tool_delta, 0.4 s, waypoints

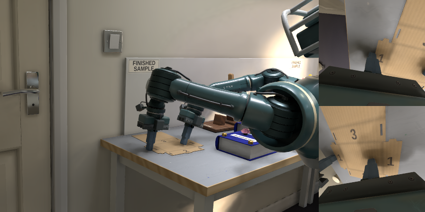R 115 389 1323, -28 93 -23, 70 36 61, 0. L -19 390 1236, -12 99 -4, 83 13 55, 0. Base. Camera 404, 1 19 98, 100 -5 0

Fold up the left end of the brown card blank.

R496504514499498500501 L499506493508520500501 B500500500
